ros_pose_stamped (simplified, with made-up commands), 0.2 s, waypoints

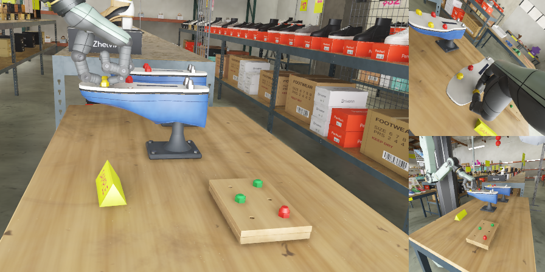R 186 346 159, 0 -1 -100, 13 99 -1, 2, tips 23 40 128, 25 71 131, 8 52 84, -14 49 75. Base. Camera 932 64 297, -77 56 -29, 57 82 6
pose: {position: {x: 0.1857, y: 0.3462, z: 0.1590}, orientation: {x: -0.067, y: -0.998, z: 0.003, w: 0.002}}
gripper: {position: 0.0022}
thumb: {thumb_x: 0.0226, thumb_y: 0.0403, thumb_z: 0.1279}
index: {index_x: 0.0245, index_y: 0.0709, index_z: 0.1309}
middle: {middle_x: 0.0084, middle_y: 0.0523, middle_z: 0.0838}
ring: {ring_x: -0.0136, ring_y: 0.0488, ring_z: 0.0751}
base: {forward: 0.0000, left: 0.0000, turn_left: 0.000}

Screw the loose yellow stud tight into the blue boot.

pose: {position: {x: 0.1861, y: 0.3450, z: 0.1590}, orientation: {x: -0.189, y: -0.982, z: -0.001, w: 0.000}}
gripper: {position: 0.0000}
thumb: {thumb_x: 0.0225, thumb_y: 0.0461, thumb_z: 0.1262}
index: {index_x: 0.0255, index_y: 0.0638, index_z: 0.1279}
middle: {middle_x: 0.0084, middle_y: 0.0523, middle_z: 0.0808}
ring: {ring_x: -0.0137, ring_y: 0.0498, ring_z: 0.0728}
